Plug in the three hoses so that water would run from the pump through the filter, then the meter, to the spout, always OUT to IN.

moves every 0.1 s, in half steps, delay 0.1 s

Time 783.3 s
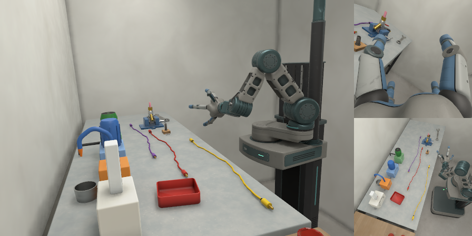C513 R536566600459512591591517538160t500407658i593500658m500593658r407500658e592507525

hold
R500494500
R500482500e500482500
R500464500e500464500
R500452500e503452499
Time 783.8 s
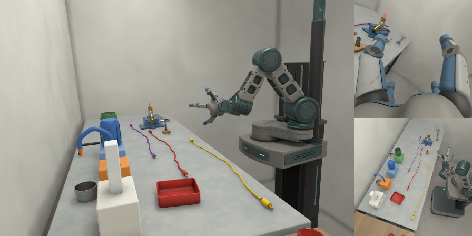C513 R536561600459512591591517538160t500407658i593500658m500593658r407500658e593503525

R500448500e507452500
R500452500e504454501
R499456502e500456500
R499462502e497460501
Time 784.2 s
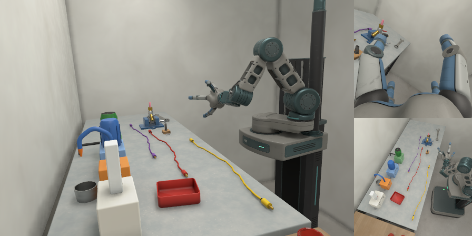C513 R536551600459512591591517538160t500407658i593500658m500593658r407500658e594493525

R500472500e490466500
R500486500e490482500
hold
hold
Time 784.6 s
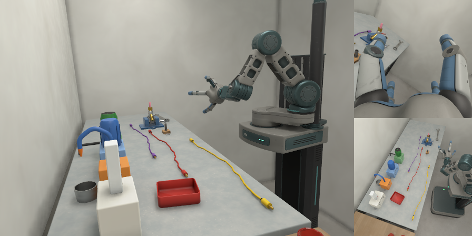C513 R536548600459513591591517538160t500407658i593500658m500593658r407500658e592489525

hold
hold
hold
hold
Re486494493
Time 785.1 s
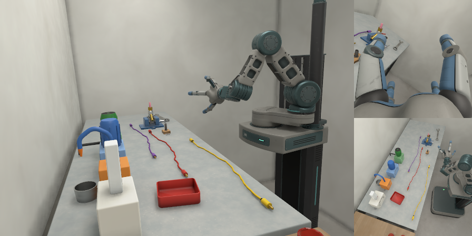C513 R536548600459512591591517538160t500407658i593500658m500593658r407500658e592489525

Re478490490
Re477490491
hold
R502500501
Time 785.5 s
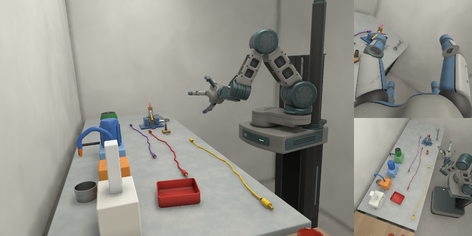C513 R536548600459512591591517538160t500407658i593500658m500593658r407500658e588487523

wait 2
B500500501
B502500509
B505500522
B509500538
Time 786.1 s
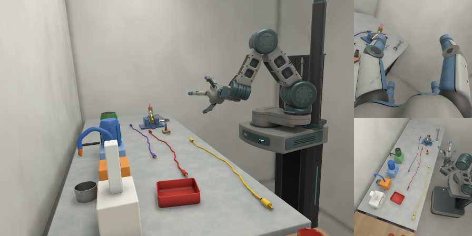C513 R535548599458512590590517540160t500407658i593500658m500593658r407500658e589487522

B511501551
R499500497 B513501562
B515501568
B517501571
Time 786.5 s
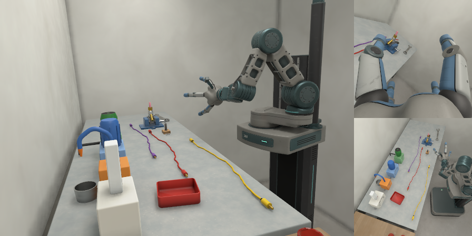C513 R528548585446512583584517552160t500407658i593500658m500593658r407500658e591487517

B517501572
B516501571
B514501565
B512501556
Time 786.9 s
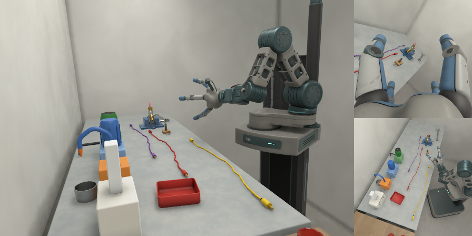C513 R519548558428512568569517570160t500407658i593500658m500593658r407500658e597487506

B510501544
B507500531
R499500502 B504500516
R499500504
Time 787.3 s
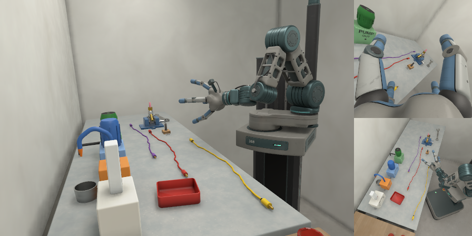C513 R517548545420512559561517578160t500407658i593500658m500593658r407500658e600487503

hold
hold
hold
hold
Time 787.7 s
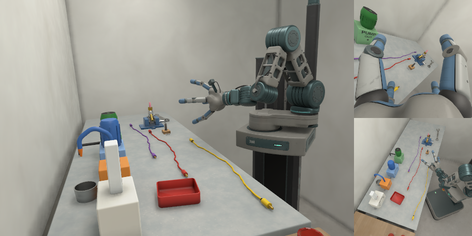C513 R517548544420512559560517578160t500407658i593500658m500593658r407500658e600487503

R498500499498496499500t500512500i488500500m500488500r512500500
R495502497496492499500
R487508494492484497500t500511499i489500499m500489499r511500499
R479512488491476496500t500510499i490500499m500490499r510500499
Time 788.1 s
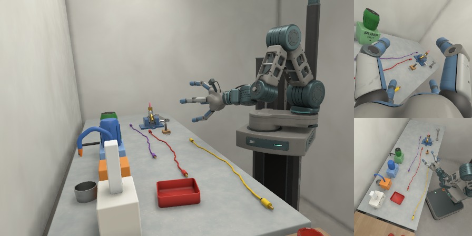C513 R516548544417515553555519581144t500419658i582500658m500582658r418500658e602486505

R470514484485470494500t500512500i489500500m500489500r511500500
R463518480480470491500t500512500i488500500m500488500r512500500
R452522472475474487500t500513500i488500500m500488500r512500500e531474540
R443524466472476484500t500512500i488500500m500488500r512500500e511474512
